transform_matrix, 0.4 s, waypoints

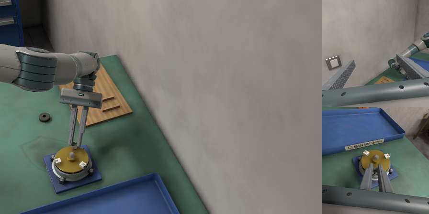R 503 -525 82, -52 -55 -65, -72 69 0, 15. L 559 -11 464, 55 -83 -7, -83 -55 6, 128. Camera 18 -1344 1222, 51 49 -71, 77 -63 12
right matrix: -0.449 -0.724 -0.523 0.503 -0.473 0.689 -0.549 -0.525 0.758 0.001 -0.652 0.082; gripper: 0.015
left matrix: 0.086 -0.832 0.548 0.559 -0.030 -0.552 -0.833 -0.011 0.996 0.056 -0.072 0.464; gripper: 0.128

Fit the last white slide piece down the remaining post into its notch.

right matrix: -0.450 -0.726 -0.520 0.504 -0.473 0.688 -0.550 -0.525 0.757 -0.002 -0.653 0.076; gripper: 0.009
left matrix: 0.087 -0.832 0.548 0.559 -0.030 -0.552 -0.833 -0.012 0.996 0.056 -0.073 0.463
